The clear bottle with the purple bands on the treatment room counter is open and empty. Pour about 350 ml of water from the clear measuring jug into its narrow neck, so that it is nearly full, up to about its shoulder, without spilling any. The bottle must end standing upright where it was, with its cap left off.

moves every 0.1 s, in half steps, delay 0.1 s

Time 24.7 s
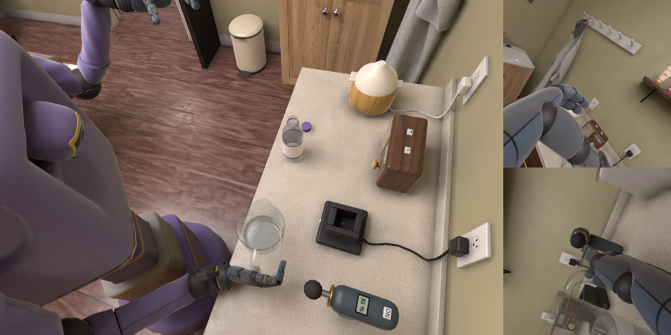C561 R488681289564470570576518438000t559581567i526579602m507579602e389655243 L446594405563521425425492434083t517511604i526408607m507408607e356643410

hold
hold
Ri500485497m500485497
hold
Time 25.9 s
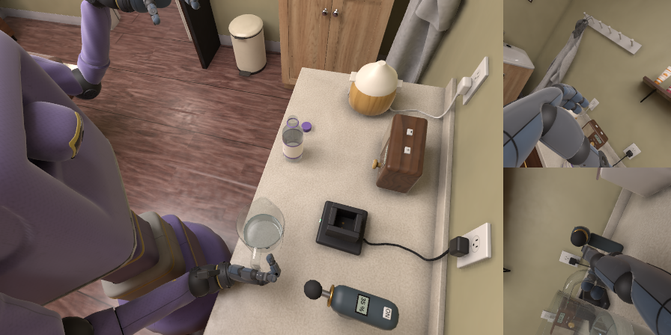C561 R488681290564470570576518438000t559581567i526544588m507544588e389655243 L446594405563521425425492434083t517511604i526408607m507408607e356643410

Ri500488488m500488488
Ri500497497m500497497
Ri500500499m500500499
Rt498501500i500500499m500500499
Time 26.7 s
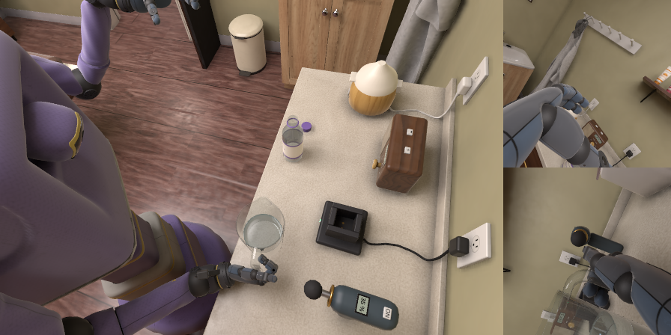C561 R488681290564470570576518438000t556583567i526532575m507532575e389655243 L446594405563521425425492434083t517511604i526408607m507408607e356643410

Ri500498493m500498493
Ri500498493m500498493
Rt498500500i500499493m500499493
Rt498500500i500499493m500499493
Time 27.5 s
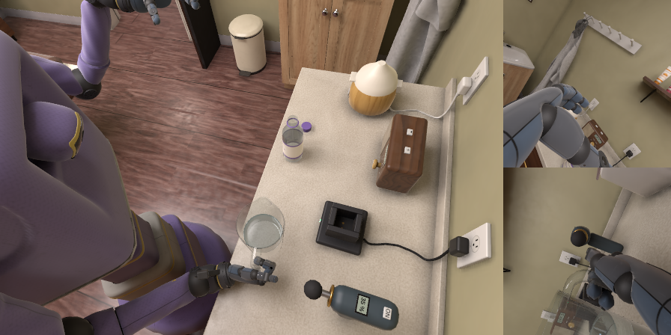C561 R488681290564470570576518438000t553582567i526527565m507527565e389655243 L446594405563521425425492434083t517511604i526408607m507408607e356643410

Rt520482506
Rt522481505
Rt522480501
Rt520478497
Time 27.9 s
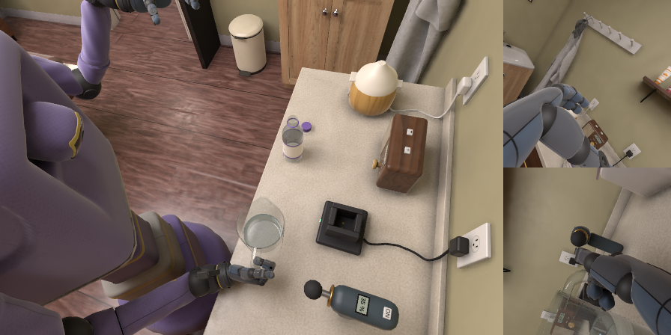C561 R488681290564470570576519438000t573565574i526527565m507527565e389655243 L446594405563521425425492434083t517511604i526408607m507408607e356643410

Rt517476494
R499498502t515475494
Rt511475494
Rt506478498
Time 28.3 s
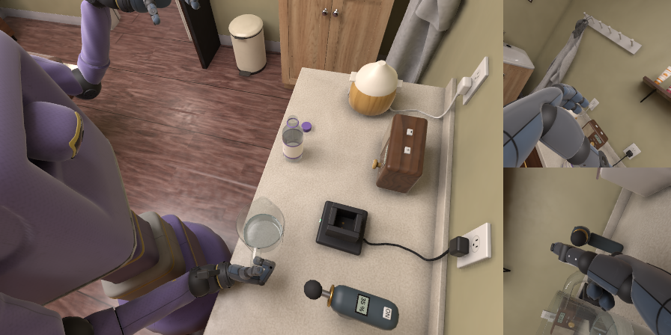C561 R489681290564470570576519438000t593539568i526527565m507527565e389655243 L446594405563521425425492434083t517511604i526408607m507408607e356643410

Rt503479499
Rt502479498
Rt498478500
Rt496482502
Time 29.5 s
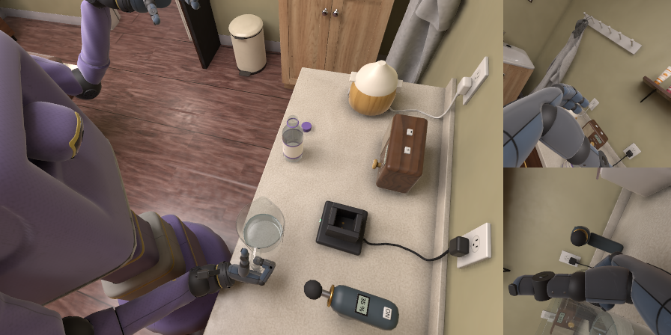C561 R489681290564470571576519438018t582494581i526527565m507527565e389655243 L446594405563521425425492434083t517511604i526408607m507408607e356643410

Rt486496510
Rt486497509
Rt488498507
Rt488501507
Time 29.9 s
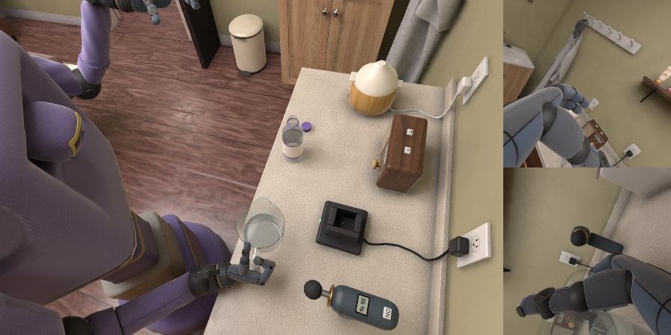C561 R489681290564470571576519438022t566490592i526527565m507527565e389655243 L446594405563521425425492434083t517511604i526408607m507408607e356643410

Rt489506506
Rt488506506
R497500501500502500500t487504506
Rt484500506
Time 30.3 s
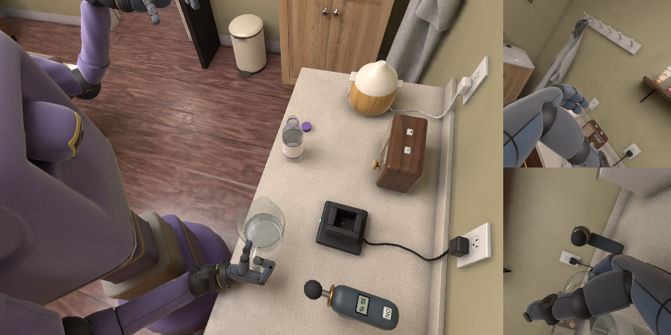C561 R488681290564469570577519438018t560493596i526527565m507527565e389655243 L446594405563521425425492434083t517511604i526408607m507408607e356643410

Rt484498506i500500499
R500502500
Rt486500505
hold
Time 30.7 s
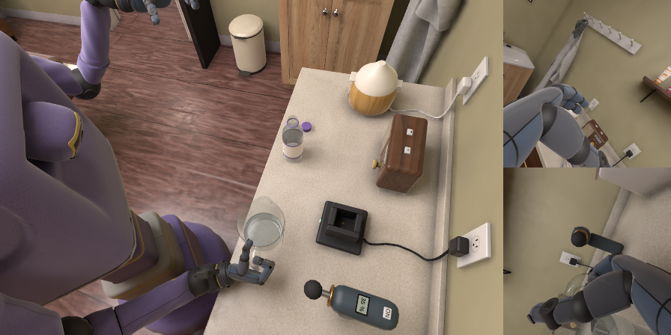C561 R488680290564469570576520439020t558491597i526527565m507527565e389655243 L446594405563521425425492434083t517511604i526408607m507408607e356643410

hold
R496502500499500502500
R493498500501496503500
R488496500502494501500
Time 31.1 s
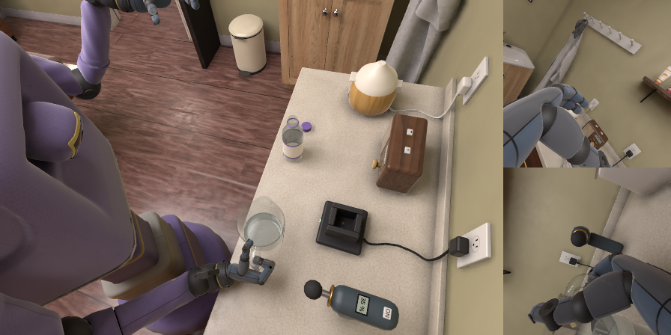C561 R488680290564469570577522440019t557492597i526527565m507527565e389655242 L446594406563521425425492434083t517511604i526408607m507408607e356643410

R487494499503494502500
R483490497505494503500
R482486496508492502500t491499503
R482478496510490504500t492499502
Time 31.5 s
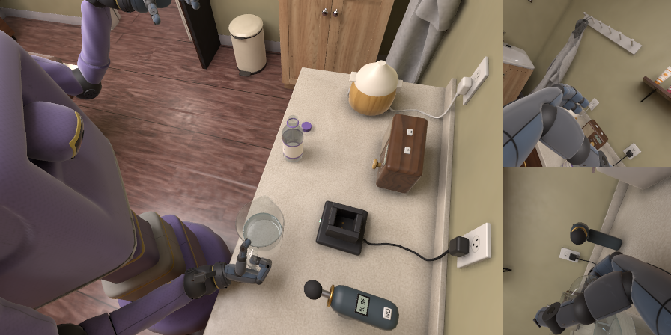C561 R485679290561467572579526445019t549493600i526527565m507527565e386654238 L446594406563521425425492434083t517511604i526408607m507408607e356643410

R482466496511490505500
R485444498510492504500t497502501
R490426501508494502500t497504501m500500498
R502414504504494500500t496505501i500500496
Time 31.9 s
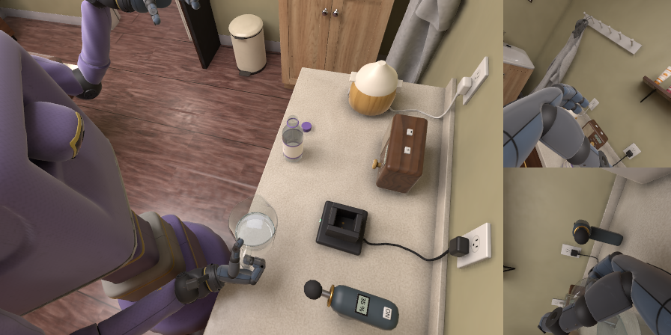C561 R482671289557465574582532452020t544492601i526527567m507527567e381652233 L446594405563521425425492434083t517511604i526408607m507408607e356643410

R514414508503490499500
R530432521500484500500
R545452530497478501500
R553464532497474501500
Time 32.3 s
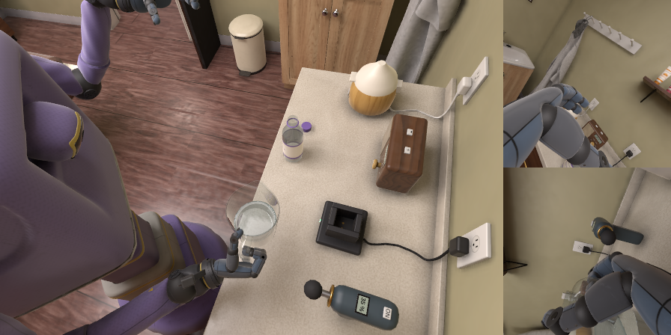C561 R487656293550466580586532460017t544495601i526527567m507527567e384652232 L446594406563521425425492434083t517511604i526408607m507408607e356643410

R552470534497474501500
R552472534497474501500
R551472536497474501500
R550472538494474501500
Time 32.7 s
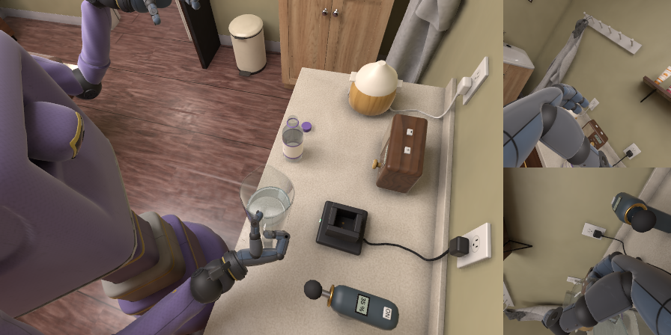C561 R498651301533469589592531476017t543495601i526527567m507527567e406646225 L446594405563521425425492434083t517511604i526408607m507408607e356643410

R552474541493474500500
R552476546488476500500
R552476549487478499500
R549476554485480498500
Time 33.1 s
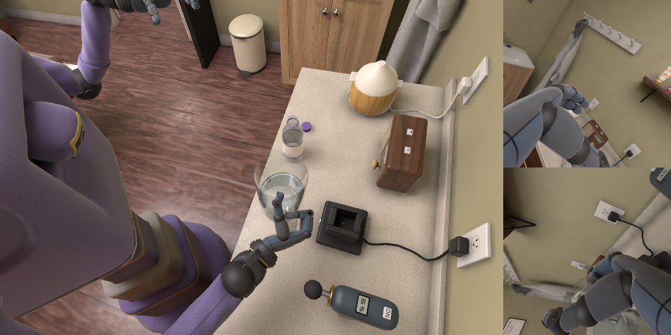C561 R510647311516477596595529492016t544495601i526527567m507527567e431632223 L447594405563521425425492434083t517511604i526408607m507408607e356643410

R550476556483482497500
R546478559480484497500
R542478558479486496500
R534478556480486495500
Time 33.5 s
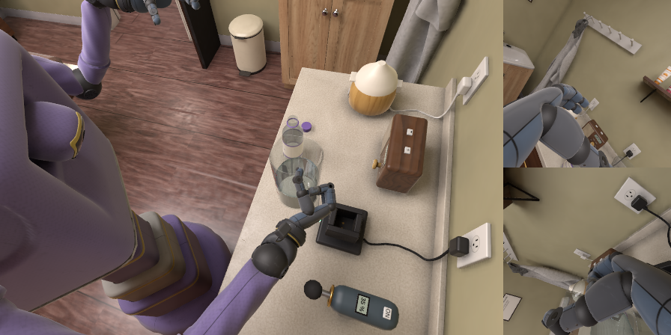C561 R520644322502490600597526500016t544496601i526527567m507527567e448619232 L447594405563521425425492434083t517511604i526408607m507408607e356643410

R525480551482488496500
R518480547482490496500
R510482541483492494500
R504482535483494494500
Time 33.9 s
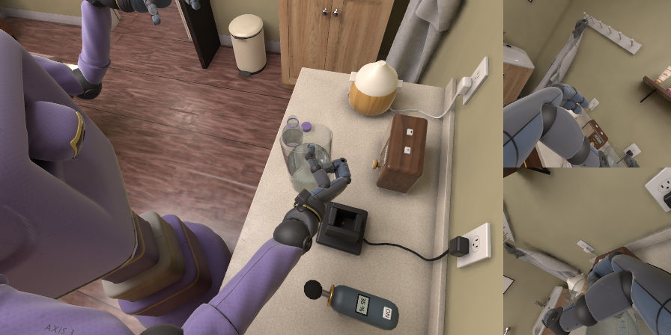C561 R526642333493505600597522505016t543496601i526527567m507527567e457609242 L446594405563521425425492434083t517511604i526408607m507408607e356643410

R499484532484494495500
R496484530484494495500
R492488528484496495500
R490488524486496496500
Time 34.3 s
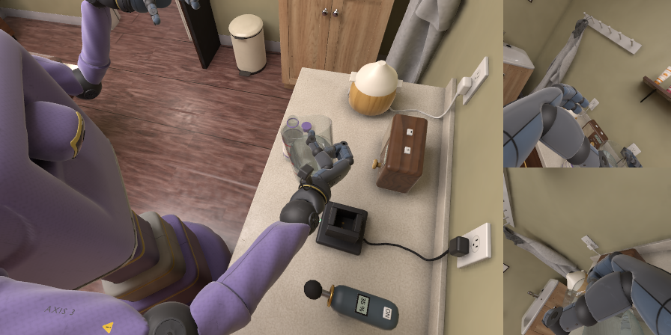C561 R527640340490518598598518507016t544496601i526527567m507527567e460603247 L446594405563521425425492434083t517511604i526408607m507408607e356643410

R488488519489496495500
R491488515490498496500
R492492514492498498500
R494492510494498499500
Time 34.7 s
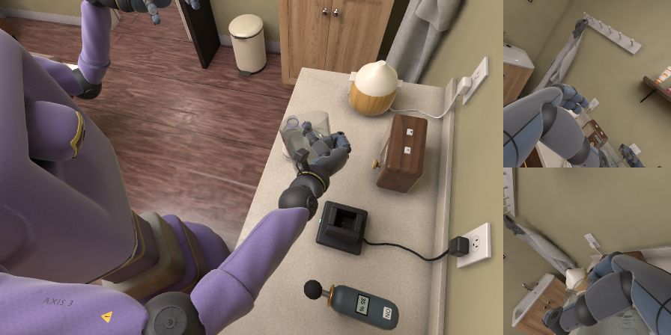C561 R526639344488526596599515508016t544496601i526527567m507527567e461600249 L446594405563521425425492434083t517511604i526408607m507408607e356643410

R494492506
R493492503
R493494500499500502500
hold
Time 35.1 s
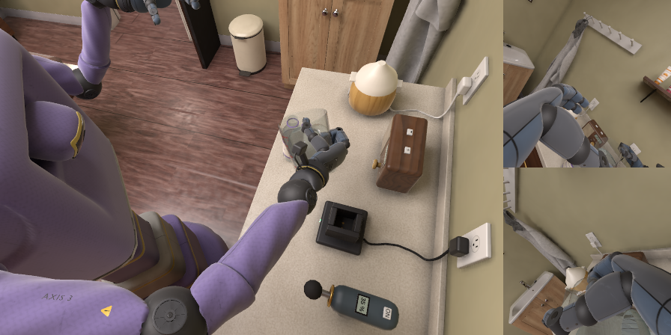C561 R525639346488528595599514508016t544496601i526527567m507527567e461599250 L446594405563521425425492434083t517511604i526408607m507408607e356643410

hold
hold
hold
hold
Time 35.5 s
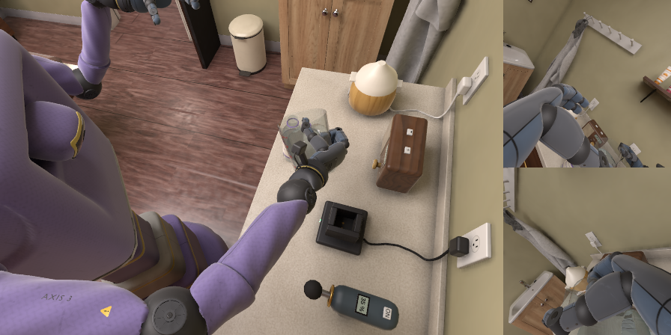C561 R525639346488529595599515508016t544496601i526527567m507527567e461599250 L446594405563521425425492434083t517511604i526408607m507408607e356643410

R494492499
hold
hold
hold
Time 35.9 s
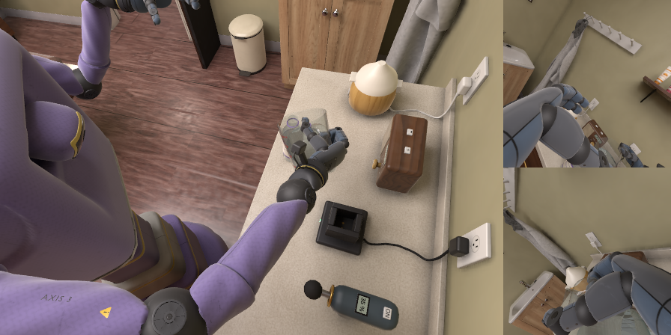C561 R525639346488529595599515508016t544496601i526527567m507527567e461599249 L446594405563521425425492434083t517511604i526408607m507408607e356643410

hold
hold
hold
hold
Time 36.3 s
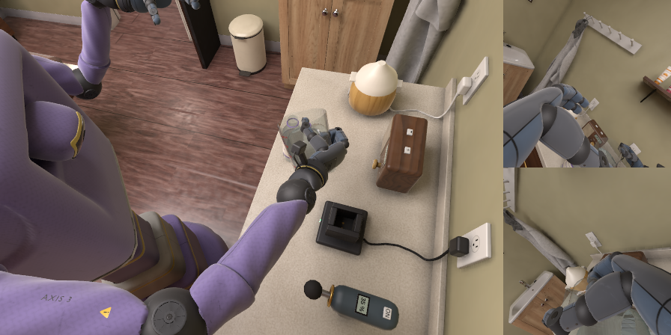C561 R525639346488529595599515508016t544496601i526527567m507527567e461599249 L446594405563521425425492434083t517511604i526408607m507408607e356643410

hold
hold
hold
hold
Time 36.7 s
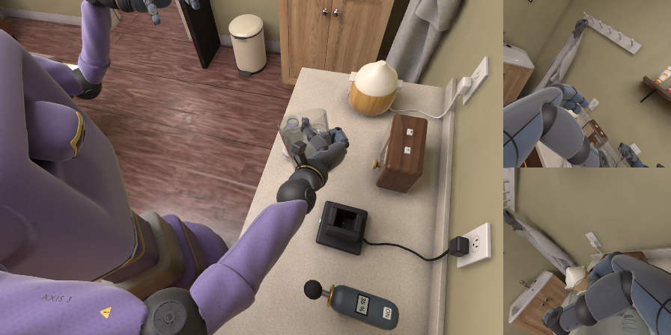C561 R525639346488529595599515508016t544496601i526527567m507527567e461599249 L446594405563521425425492434083t517511604i526408607m507408607e356643410

hold
Rt497501501i500499497
Rt485502503
hold
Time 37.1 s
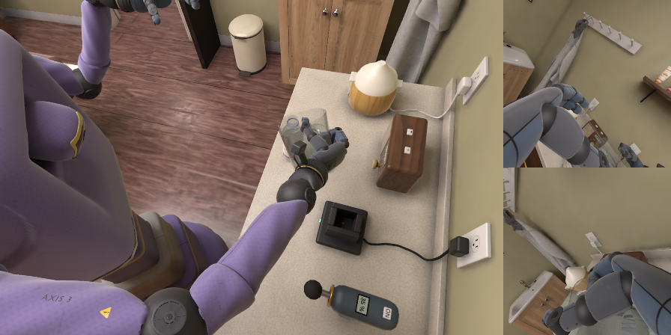C561 R525639346488529595599515508015t544496601i526527567m507527567e461599249 L446594405563521425425492434083t517511604i526408607m507408607e356643410

Rt487502503
hold
Rt490502502
hold
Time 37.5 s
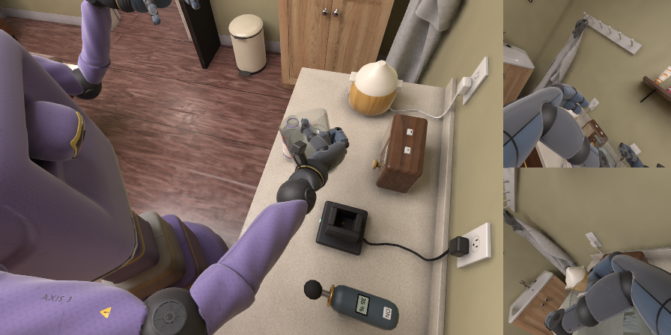C561 R525639346488529595599515508016t540496602i526527568m507527568e461599249 L446594405563521425425492434083t517511604i526408607m507408607e356643410

Rt490503502
hold
hold
hold
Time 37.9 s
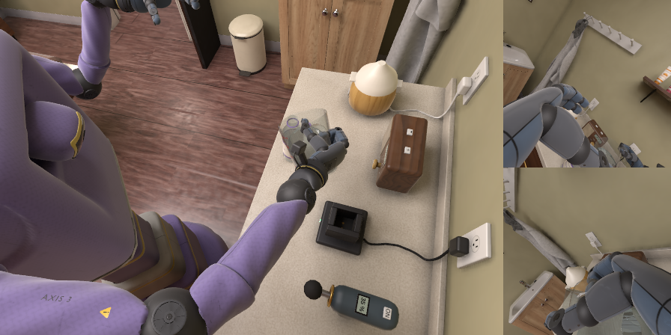C561 R525639346488529595599515508016t540496602i526527568m507527568e461599249 L446594405563521425425492434083t517511604i526408607m507408607e356643410

hold
hold
hold
hold
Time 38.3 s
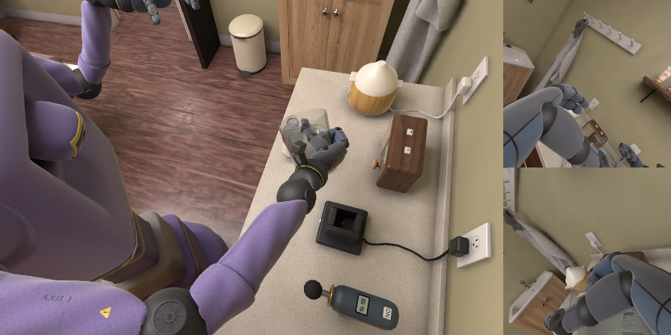C561 R525639346488529595599515508016t540496602i526527568m507527568e461599249 L446594405563521425425492434083t517511604i526408607m507408607e356643410

hold
hold
hold
hold
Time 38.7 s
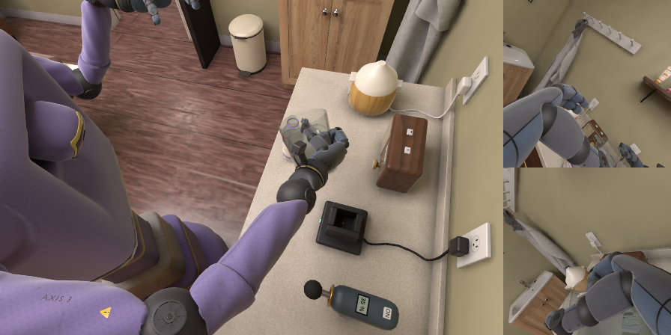C561 R525639346488529595599515508016t540496602i526527568m507527568e461599249 L446594405563521425425492434083t517511604i526408607m507408607e356643410

hold
R496494500
R496492500498500499500
R496492502497500498500
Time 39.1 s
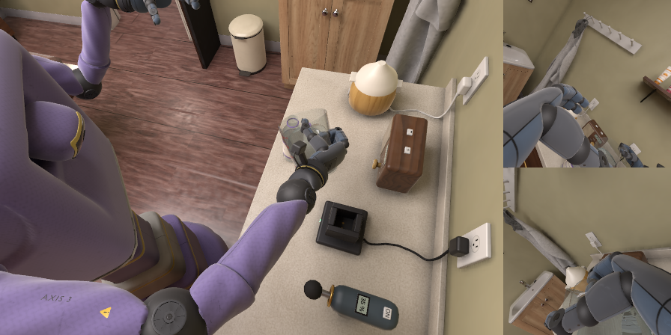C561 R525639346488529595599515508016t540496602i526527568m507527568e461599249 L446594405563521425425492434083t517511604i526408607m507408607e356643410

R496494502497500498500
R496498502497502498500
R496498502495502497500
R495496504495502497500
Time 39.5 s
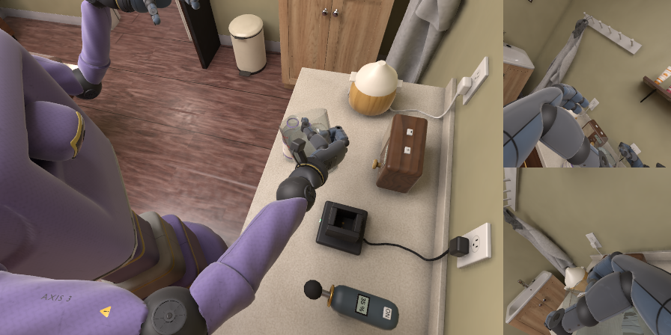C561 R525639346489532594599513507016t540496602i526527568m507527568e461600250 L446594405563521425425492434083t517511604i526408607m507408607e356643410

R495496504495502497500
R495498504495502497500
R495496504495502497500
R495494504495502497500
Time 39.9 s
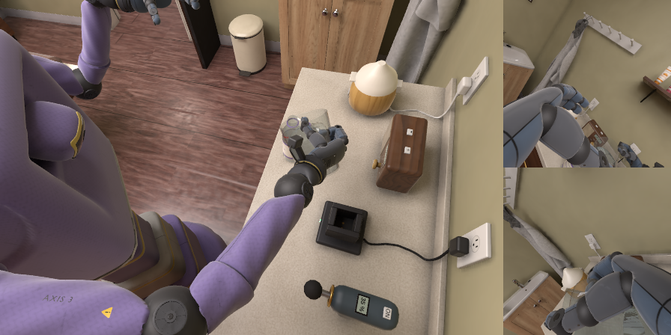C561 R525639347492535593599510505016t540496602i526527568m507527568e461601250 L446594405563521425425492434083t517511604i526408607m507408607e356643410

R495494504494502499500
R493494503494500499500
R494492501495500497500
hold
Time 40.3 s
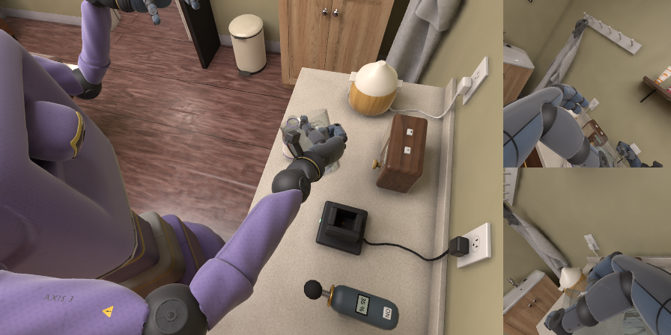C561 R525639348493539592600508504016t540496602i526527568m507527568e461601251 L446594405563521425425492434083t517511604i526408607m507408607e356643410

R496494500
hold
hold
hold
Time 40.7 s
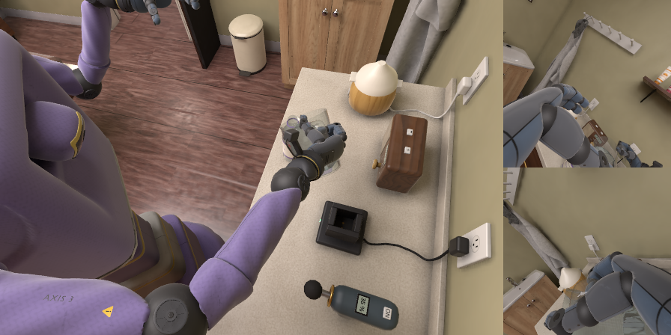C561 R525639349493540591600508504016t540496602i526527568m507527568e461601251 L446594405563521425425492434083t517511604i526408607m507408607e356643410

hold
hold
hold
hold
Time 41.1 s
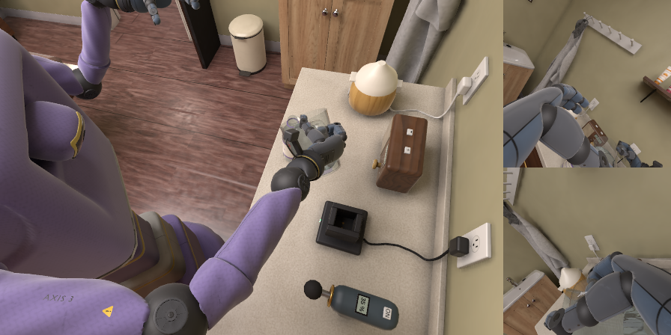C561 R525639349493540591600508504016t540496602i526527568m507527568e461601251 L446594405563521425425492434083t517511604i526408607m507408607e356643410

hold
hold
hold
hold
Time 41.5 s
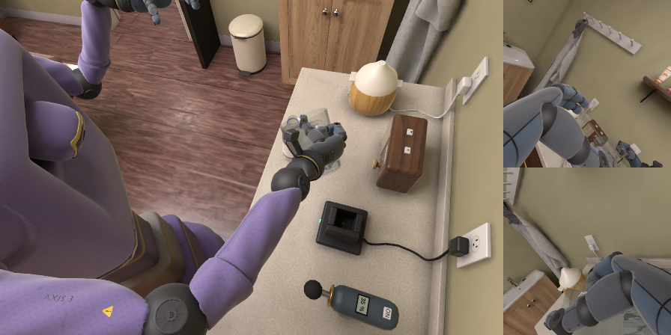C561 R525639349493540591600508504015t540496602i526527568m507527568e461601251 L446594405563521425425492434083t517511604i526408607m507408607e356643410

hold
hold
hold
R496494500497500501500
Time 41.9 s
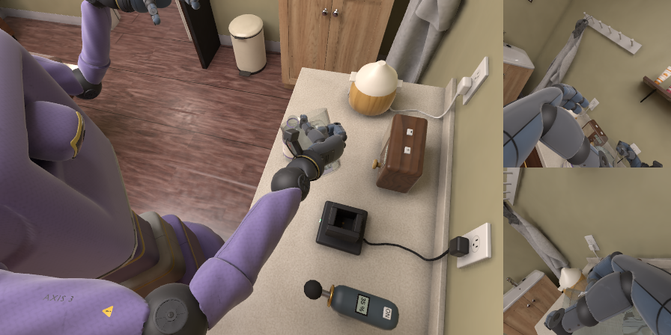C561 R525639349493540591600508504015t540496602i526527568m507527568e461601251 L446594405563521425425492434083t517511604i526408607m507408607e356643410

hold
R494494501498498499500
R496496500496498500500
R496492500
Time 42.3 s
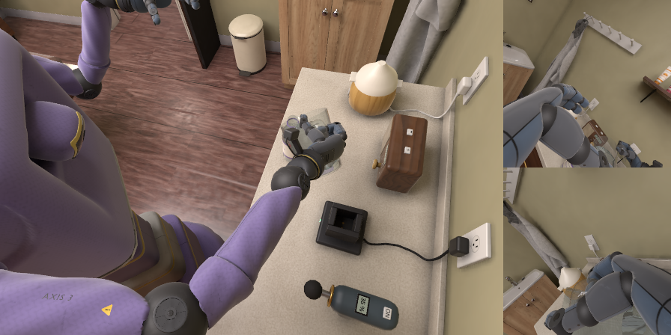C561 R525639349493541591600507505015t540496602i526527568m507527568e462599251 L446594405563521425425492434083t517511604i526408607m507408607e356644410

R497492501
R494494501498498499500e500500507
R494492501497498498500e501496506
R494492501496500500500e503492507
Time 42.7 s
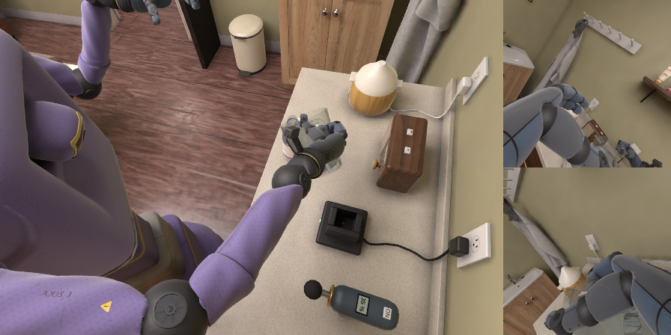C561 R525639349492543590600507505015t540496602i526527568m507527568e462599252 L446594405563521425425492434083t517511604i526408607m507408607e356643410

R494490501496500500500e505492508
Re505492508
R494492499497500498500
R494492499
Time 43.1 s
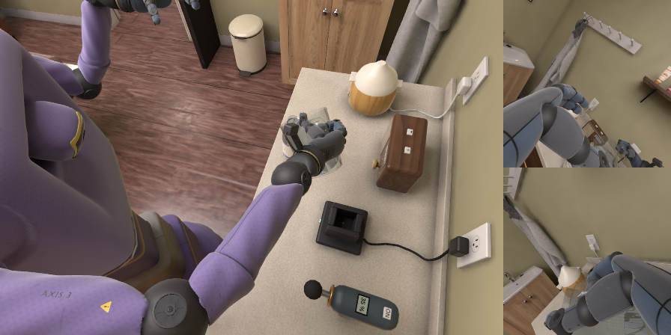C561 R525638350493545589600506505015t540496602i526527568m507527568e462599252 L446594405563521425425492434083t517511604i526408607m507408607e356643410

R493492500497500501500
R494492501497500501500
hold
R494496499498500499500
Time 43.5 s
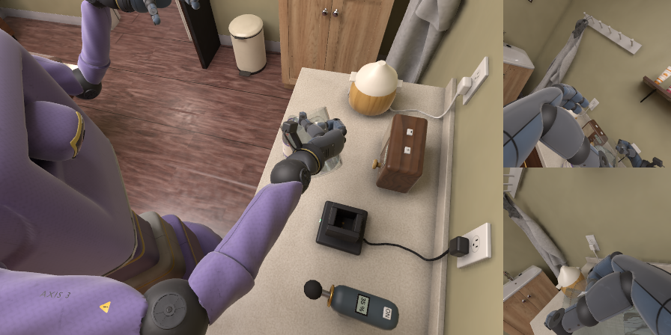C561 R525638350493547588600506505015t540496602i526527568m507527568e462598252 L446594405563521425425492434083t517511604i526408607m507408607e356643410

R494494499
hold
hold
hold
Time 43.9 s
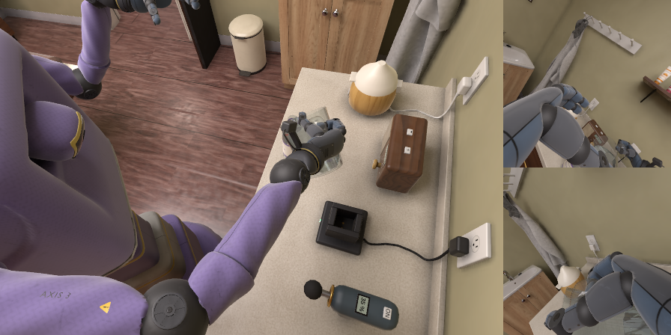C561 R525638350493547588600505505015t540496602i526527568m507527568e462598252 L446594405563521425425492434083t517511604i526408607m507408607e356643410

R496492500498500499500
hold
hold
hold
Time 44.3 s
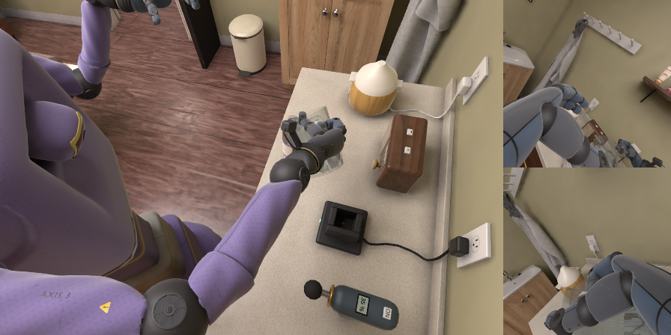C561 R525638350493547588600505505015t540496602i526527568m507527568e462598252 L446594405563521425425492434083t517511604i526408607m507408607e356643410

R494494499497500501500
hold
hold
Re503492507
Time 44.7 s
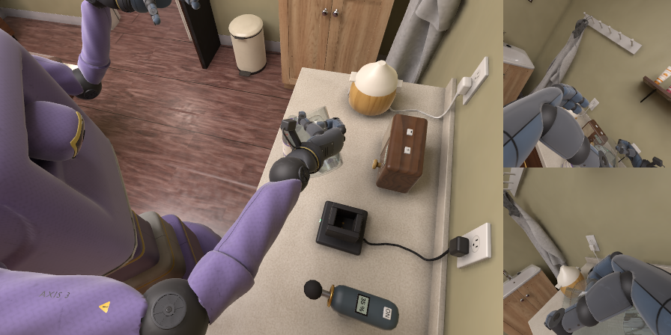C561 R525638350493548587600505505015t540496602i526527568m507527568e462598252 L446594405563521425425492434083t517511604i526408607m507408607e356643410

hold
hold
R496494500498500499500
hold
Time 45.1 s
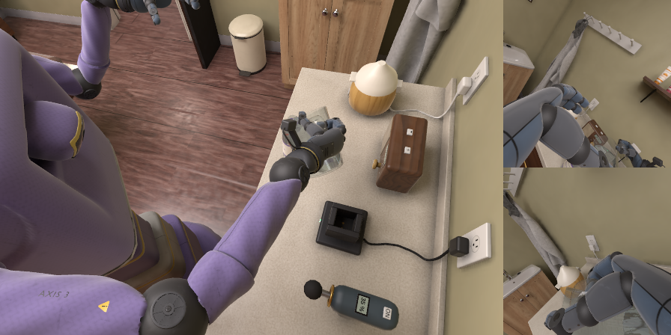C561 R525638350493548587600505505015t540496602i526527568m507527568e462597252 L446594405563521425425492434083t517511604i526408607m507408607e355643410

hold
R494494499
hold
R494494499497500501500
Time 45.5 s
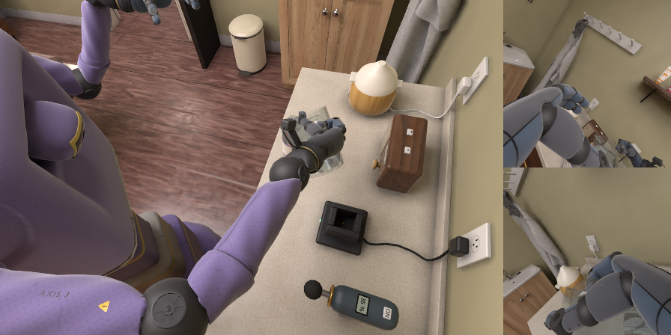C561 R525637350494549587600504505015t540496602i526527568m507527568e462597252 L446594405563521425425492434083t517511604i526408607m507408607e355643410

hold
R496492500498500499500
hold
hold
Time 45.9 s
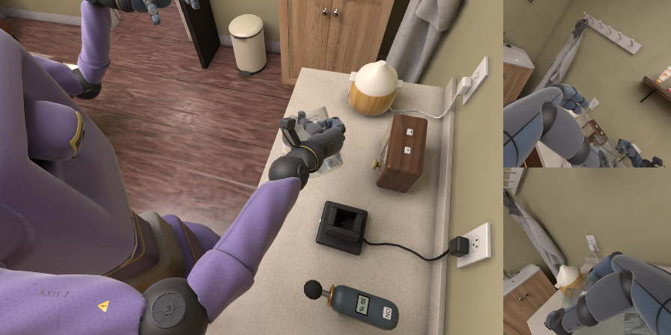C561 R525637350494549587600504505015t540496602i526527568m507527568e462597252 L446594405563521425425492434083t517511604i526408607m507408607e356643410

hold
hold
hold
R494492499498500499500
